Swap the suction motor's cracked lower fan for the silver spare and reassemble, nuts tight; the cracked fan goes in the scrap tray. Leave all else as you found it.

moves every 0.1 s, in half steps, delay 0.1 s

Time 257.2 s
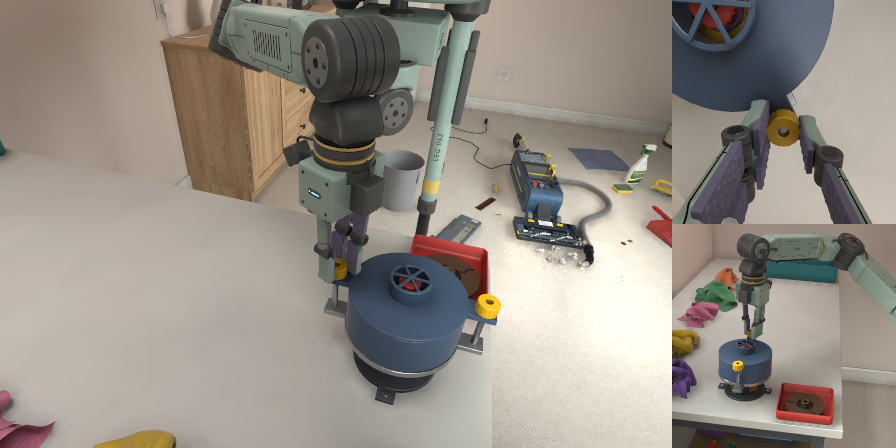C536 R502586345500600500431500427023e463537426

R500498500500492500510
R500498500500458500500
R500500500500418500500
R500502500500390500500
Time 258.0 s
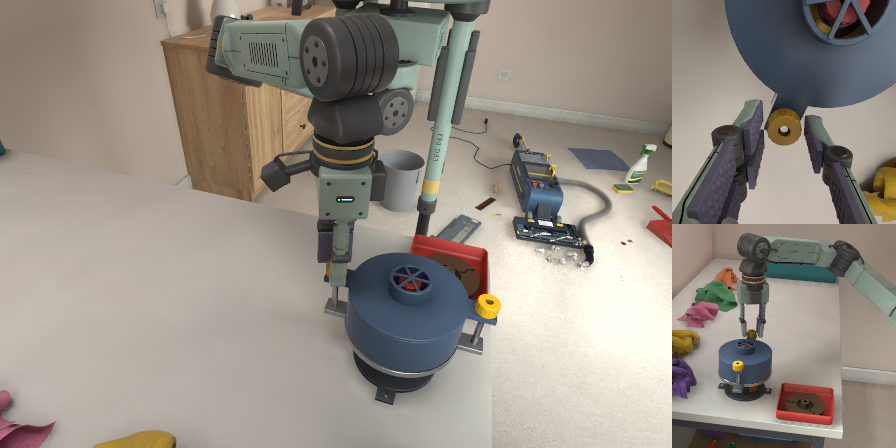C536 R502586345500600500519500402033e461545423

R500500500502374501500
R500500500500378500500
R500502500500374500500e498508499
R502500501500374500500
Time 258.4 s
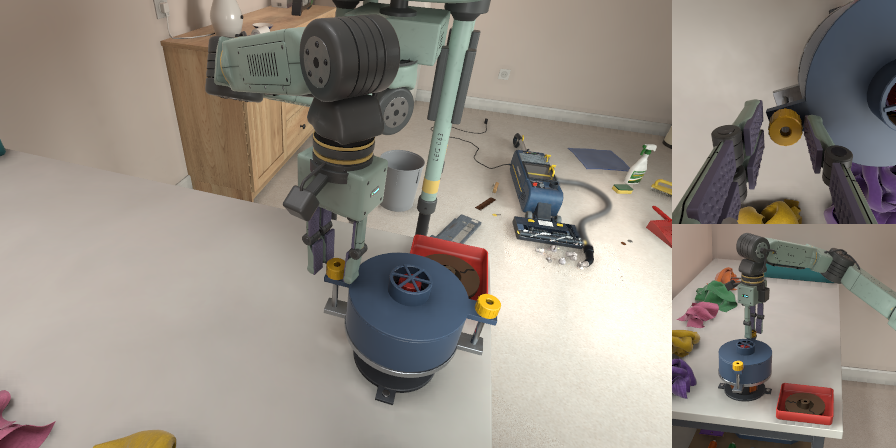C536 R502586345500600500588500453033e460551421

R500498500500376500500e500494503
R500500500500376500500e500494503
R499500502500376500500
R500502500500378500500e500500500
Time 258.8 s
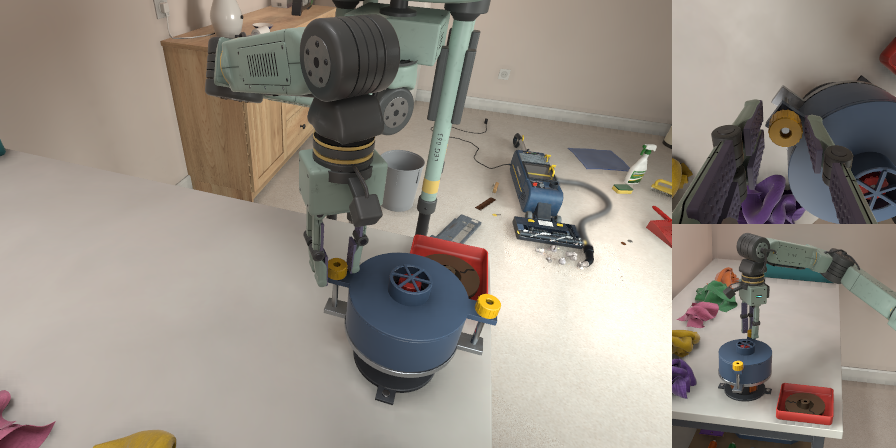C536 R502586345500600500591500541033e460550421

R500502500500376500500e500494503
R500498500500376500500
R500500500500374500500e500498500
R500502500500372500500
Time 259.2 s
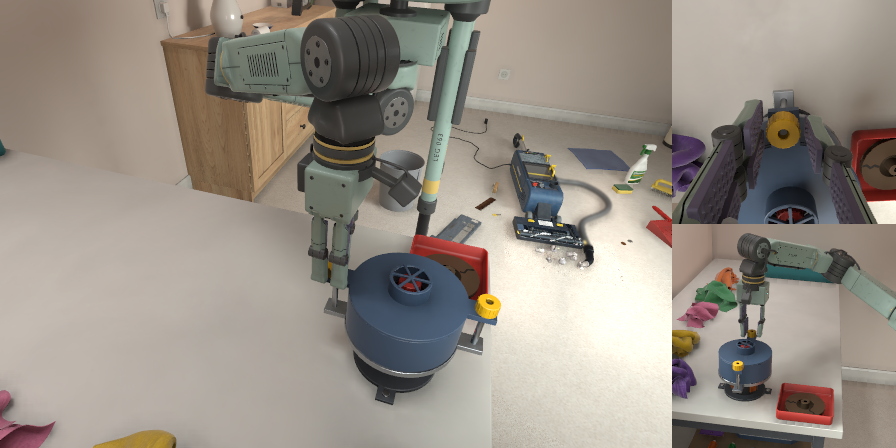C536 R502586346500600500527500596033e460551421

R500498500500376500500e501502498
R501500498500378500500e503494500
R498500499500380500500
R499500502500384500500e500496500
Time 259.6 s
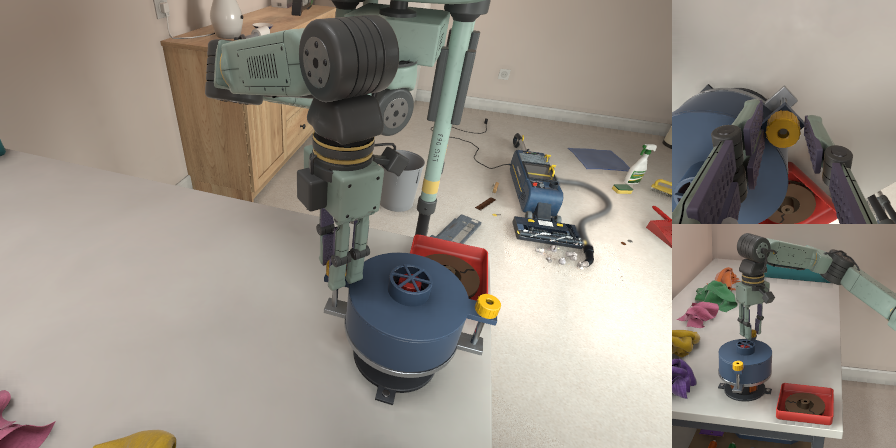C536 R502586345500600500440500580033e460551421

R500502500500402500482e502490504
R500498500500476500500
R500498500500554500500
R500500500500602500500
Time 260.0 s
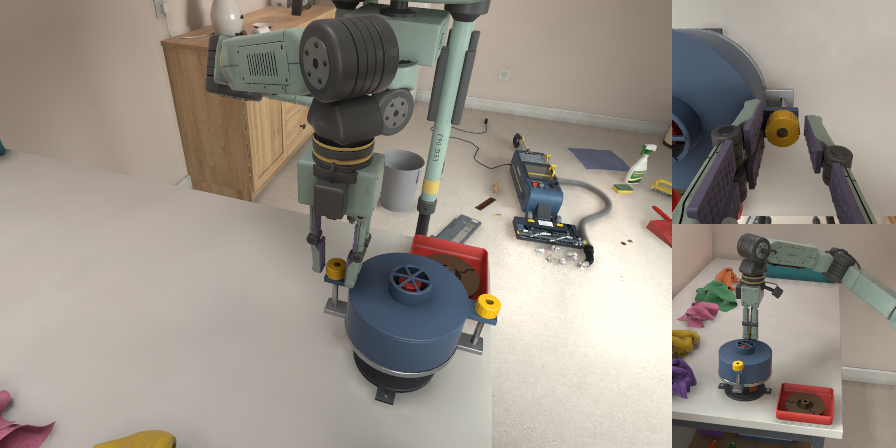C536 R502586346500600500406500534033e460549421

R502500501500616500500
R500500500500618500500
R500500500500620500500
R500500500500620500500e504482508
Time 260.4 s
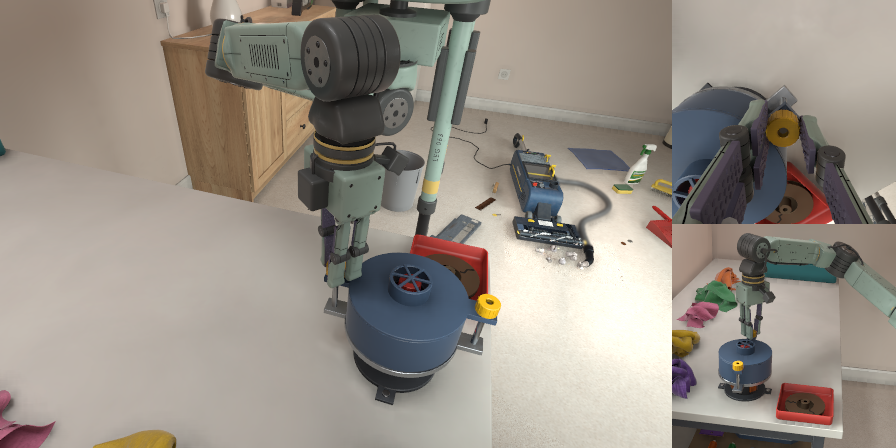C536 R502586346500600500458500591024e461544423

R498500499500620500500e502490504
R498500499500620500500e498504499
R498500499500622500500e500502500
R498500499500622500490e500500500
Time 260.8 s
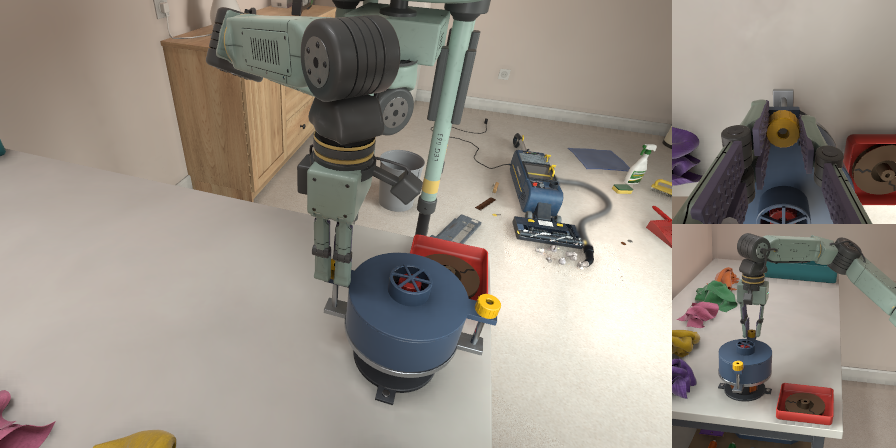C536 R502586346500600500540500592023e462542424

R498500499500622500500e500500500
R498500499500622500500
R498500499500622500500e500502500
R497500500500622500500e498504499
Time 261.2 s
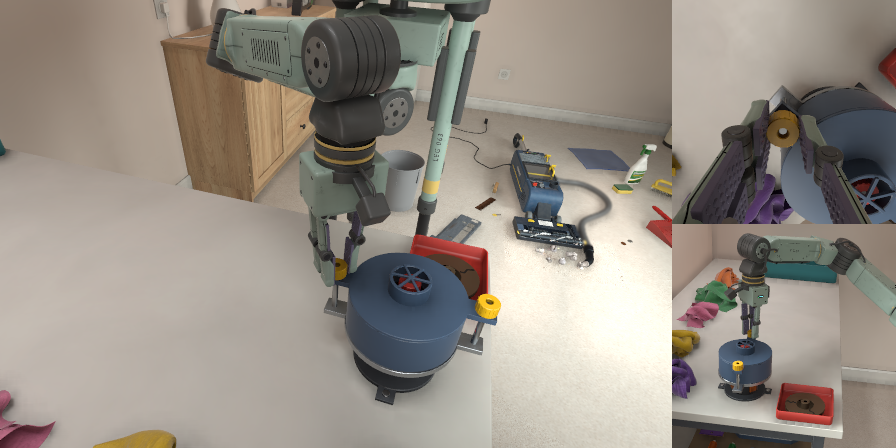C536 R503586346500600500596500528023e462541425

R497500500500622500500e495510496
R497500500500624500500
R497500500500620500500e498504499
R497500500500622500500
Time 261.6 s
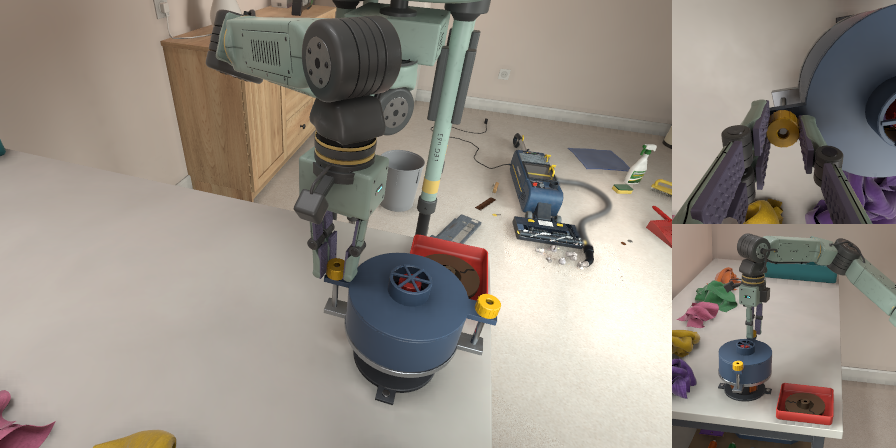C536 R503586345500600500584500445023e462541424

R497500500500622500500e500502500
R496500502500622500500e499500502
R496500502500620500500e501498498
R498500503500614500500e498502499
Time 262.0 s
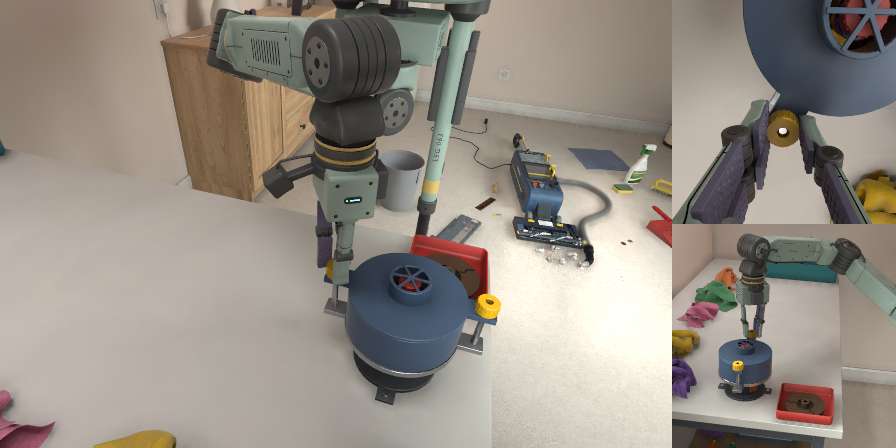C536 R503586345500600499512499401024e462541424

R499500502503600500500
R500500500501564498500
R500500500500530500490
hold
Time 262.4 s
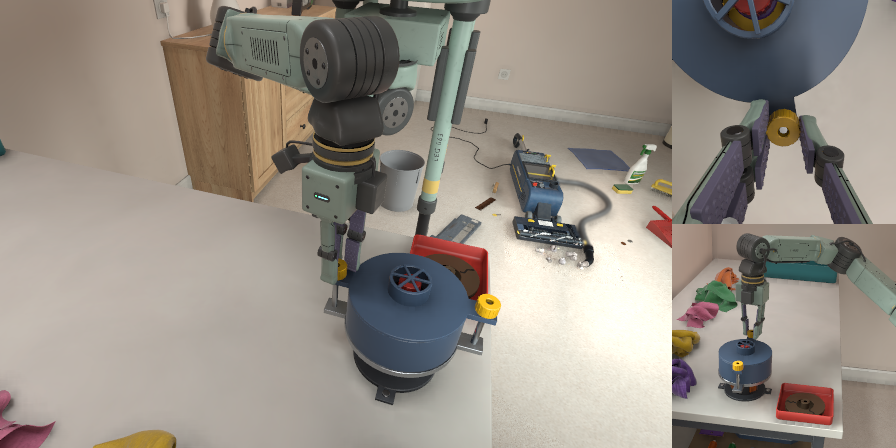C536 R502586345500600500449500414024e462540425

hold
hold
hold
R500500500500500500500
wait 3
R500500500500500500518
hold
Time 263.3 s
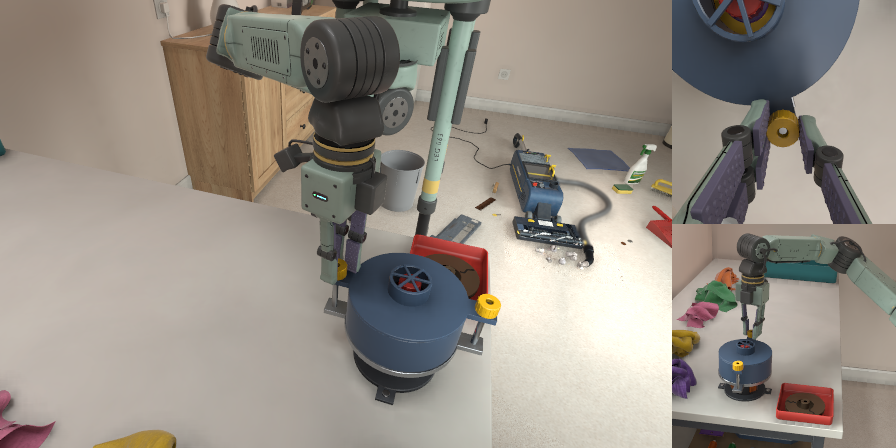C536 R502586345500600500447500415023e462540425

hold
hold
hold
hold
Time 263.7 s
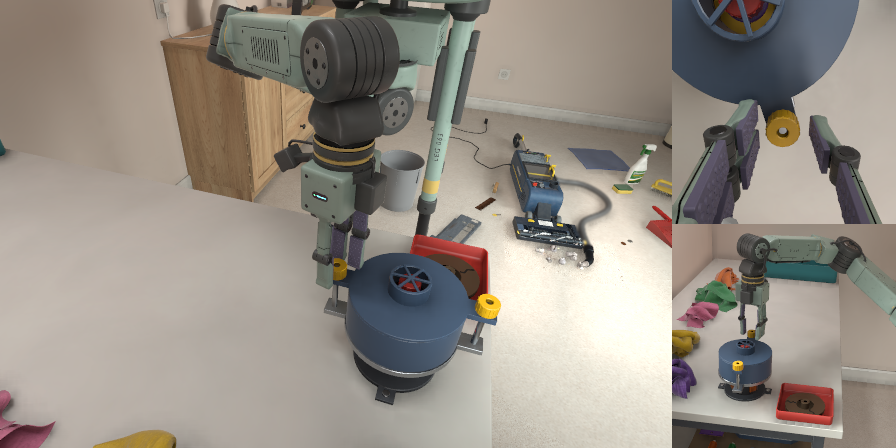C536 R502586345500600500447500415041e462540425

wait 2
R499484502500502500500
R499464504
R501440506
R503424510500500500539
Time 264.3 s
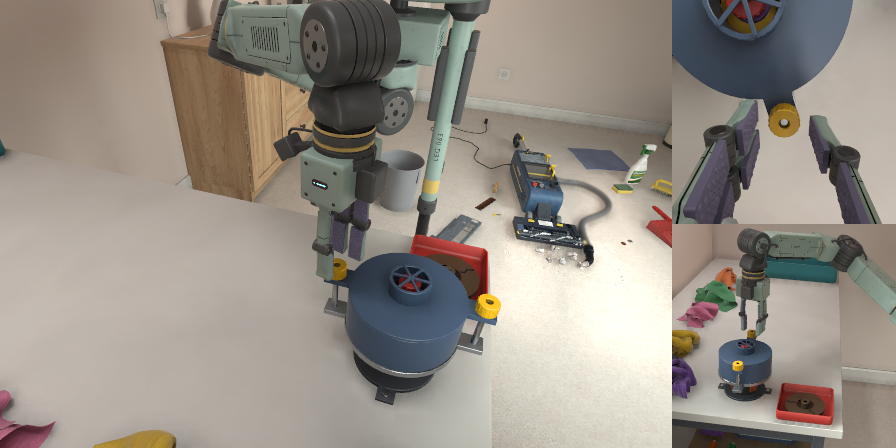C536 R502581346500600500446500416041e463539425

R507416518
R510416530
R513428542
R514444551502500501500
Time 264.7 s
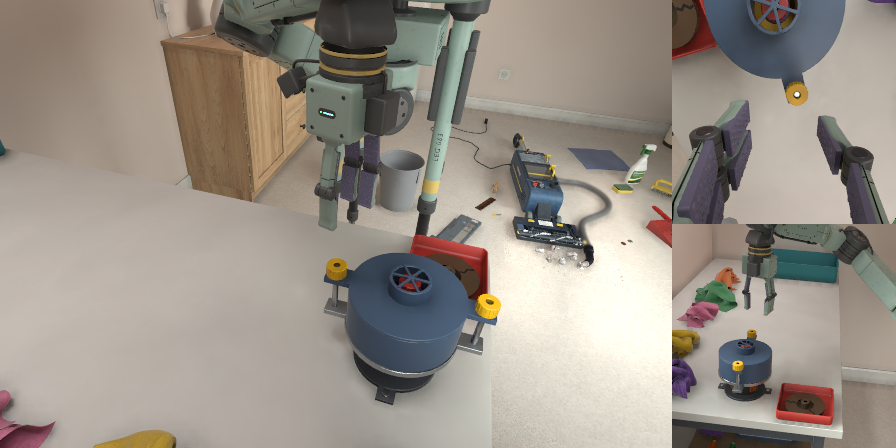C536 R504564350500600499446500416059e466531428

R516462549e494488525
R515476544e490496520
R510490533e491500516
R506496522
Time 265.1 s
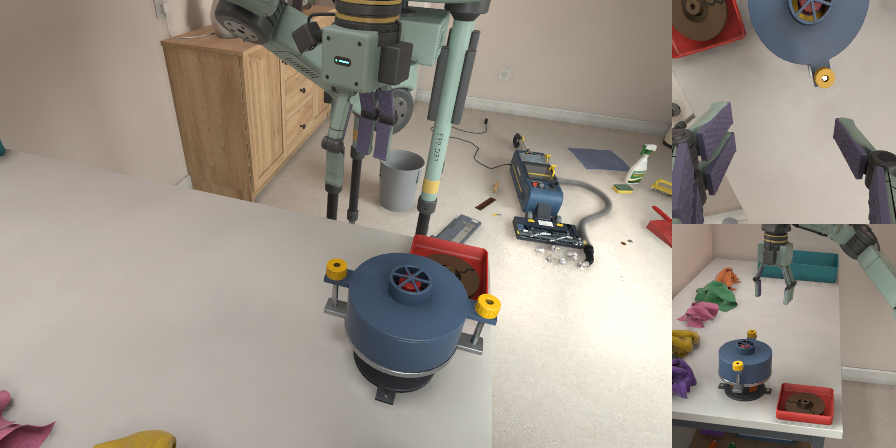C536 R507556360500600500446499416080e466527433

hold
R502500501
hold
hold
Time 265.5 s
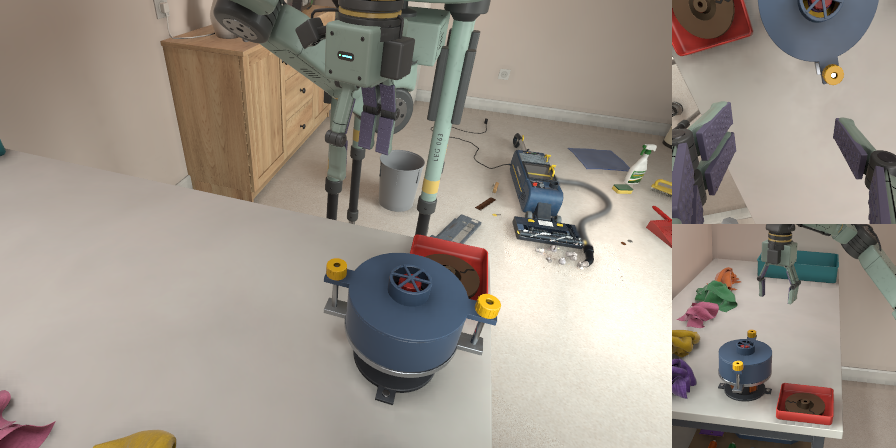C536 R508556362500600500446500416080e465527435

hold
hold
hold
hold
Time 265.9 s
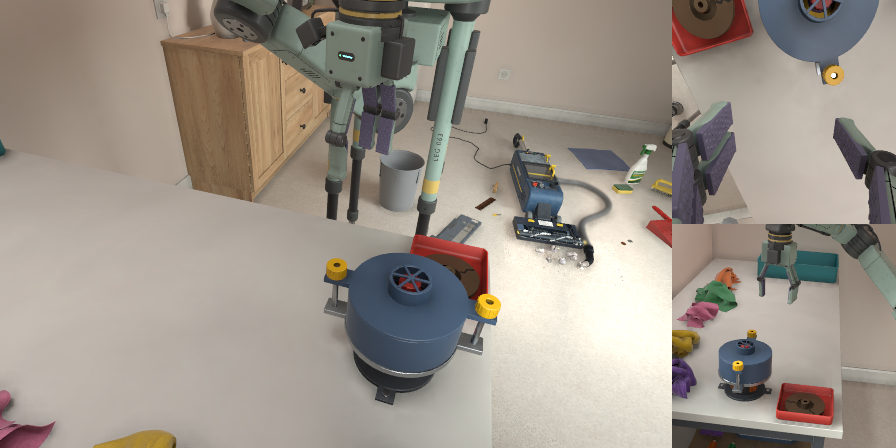C536 R508556362500600500446500416080e465527435

hold
hold
hold
hold
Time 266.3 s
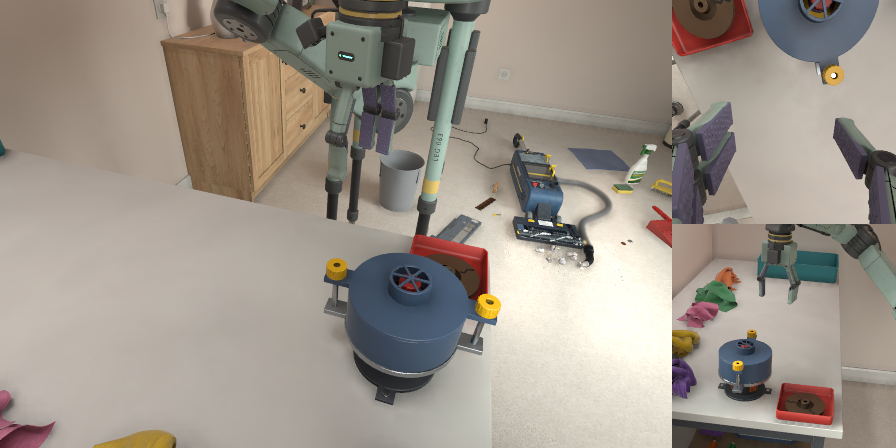C536 R508556362500600500446500416080e465527435

done
